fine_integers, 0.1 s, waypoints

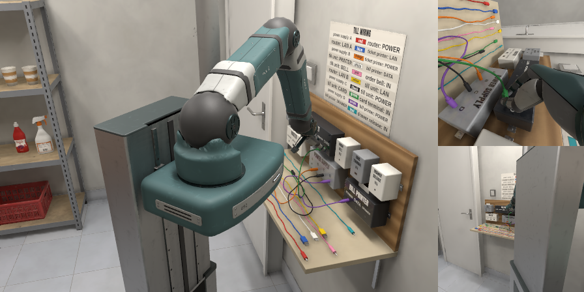R 47 703 1085, 50 51 -70, -72 69 -1, 3, tips 17 33 124, 16 58 125, 6 45 63. Base. Camera 451 -523 1664, -53 74 -41, 82 57 -3
4695,70271,108494,-9363,21903,3830,285,1722,3348,12405,1637,5758,12549,647,4509,6272,0,0,0

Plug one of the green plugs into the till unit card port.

5528,71051,108245,-9321,21983,3944,0,1837,6176,11131,2137,2952,11148,643,4515,6269,8,0,0
